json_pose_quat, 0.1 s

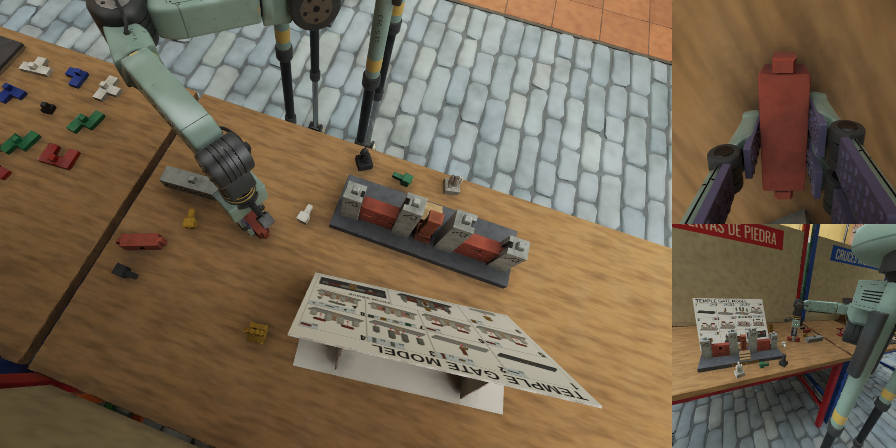R 665 31 27, 0 0 -100, 90 -44 0, 27. Base. Camera 891 274 761, -36 -8 -93, -34 94 5
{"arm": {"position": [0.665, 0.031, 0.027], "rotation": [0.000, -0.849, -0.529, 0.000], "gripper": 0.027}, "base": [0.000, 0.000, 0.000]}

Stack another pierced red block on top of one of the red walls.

{"arm": {"position": [0.664, 0.034, 0.030], "rotation": [0.000, -0.848, -0.530, 0.000], "gripper": 0.018}}
